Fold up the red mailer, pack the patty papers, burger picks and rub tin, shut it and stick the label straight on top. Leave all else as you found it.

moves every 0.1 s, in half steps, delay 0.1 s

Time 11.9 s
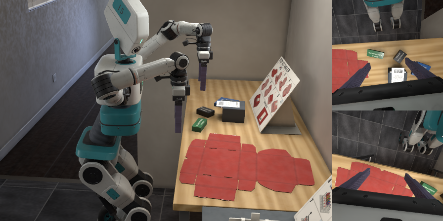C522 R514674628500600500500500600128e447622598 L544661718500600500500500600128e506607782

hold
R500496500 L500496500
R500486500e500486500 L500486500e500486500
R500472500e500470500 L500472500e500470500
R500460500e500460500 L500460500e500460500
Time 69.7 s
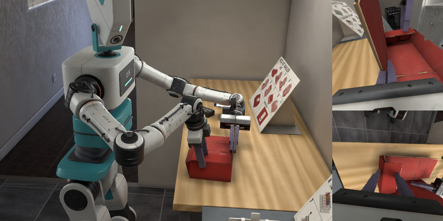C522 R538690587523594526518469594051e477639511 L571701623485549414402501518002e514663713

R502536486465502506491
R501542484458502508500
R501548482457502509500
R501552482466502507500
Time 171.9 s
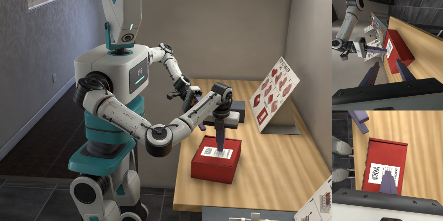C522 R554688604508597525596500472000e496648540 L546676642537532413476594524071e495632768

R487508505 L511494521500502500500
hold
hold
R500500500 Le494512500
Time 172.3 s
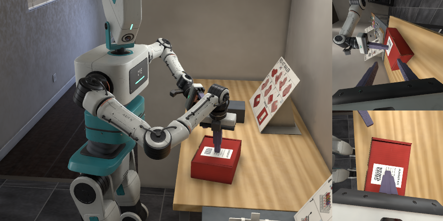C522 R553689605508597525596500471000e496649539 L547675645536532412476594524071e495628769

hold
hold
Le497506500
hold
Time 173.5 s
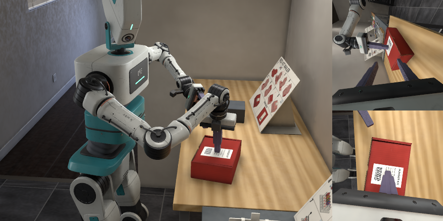C522 R553689605507597525596500472000e496649539 L547675645536532412476594524071e491635769

Le483528501
Le479538497
Le471552493
Le464566489
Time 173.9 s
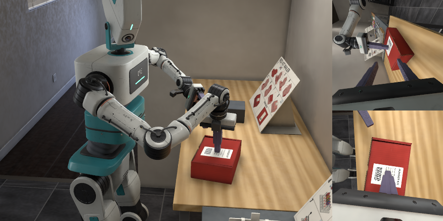C522 R553689605507597525596500472000e496649539 L547675644536532412476594524071e486643769

R500502500 L505498510500500500529e463556488
R500506500 L518490533500502500500e463526496
R500510500 L526484548500504500500e466512499
L518488533
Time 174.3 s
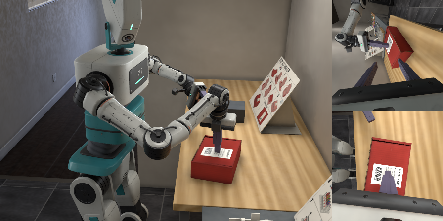C522 R553689605508596525596500472000e496649539 L550673651535532412476594525098e478651767

R494508500
R479494505
R461484510
R458492513
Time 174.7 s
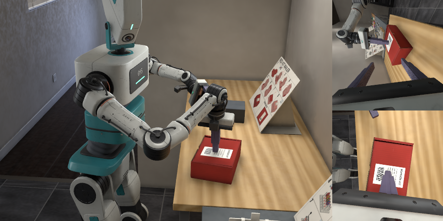C522 R548688606508597525596500472000e495649538 L551672652535532412476594525100e477652767

R462512512
R479520505
R494514500
R500510500
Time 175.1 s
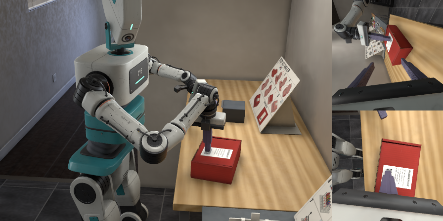C522 R543690608508596525596499472000e493652537 L551672652535532412476594525100e477651767

hold
hold
R492466490503500500510e499482486
R483428477507500498530e493470472
R467422451510500498500e469474450
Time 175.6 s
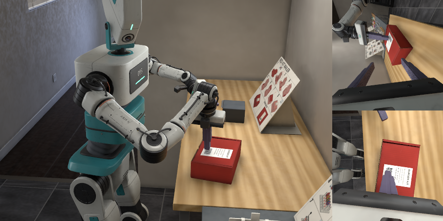C522 R542682605509596527596499471000e492648534 L551672652535532412476594525100e477652767

R449442429510500498540
R441454416510500498540e423476419
R440456415508500500540e414464419
R440454418508500500540
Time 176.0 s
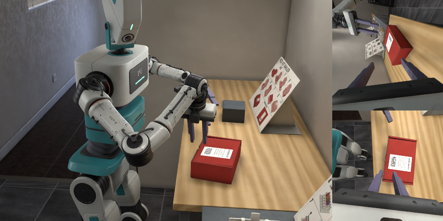C522 R530671588511594534596499471055e476643517 L551672652535532412476594525100e477652767

R440456418510498498540
R440458415508498500525
R444458422508500500500
R465474452
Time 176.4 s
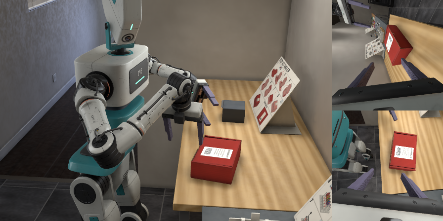C522 R517661570513591540596499471100e455638506 L551672652535532412476594525100e477652767

hold
hold
hold
hold
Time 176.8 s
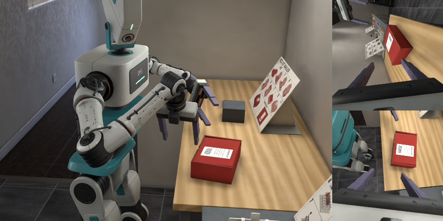C522 R516660568512591540596500471100e453637506 L551672652535532412476594525100e477652767

hold
R500500500
hold
hold
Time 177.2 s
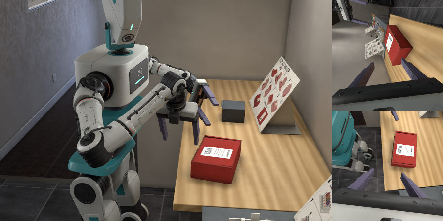C522 R515660568512591540596500471100e453637506 L551672652535532412476594525100e477651767

hold
hold
hold
hold
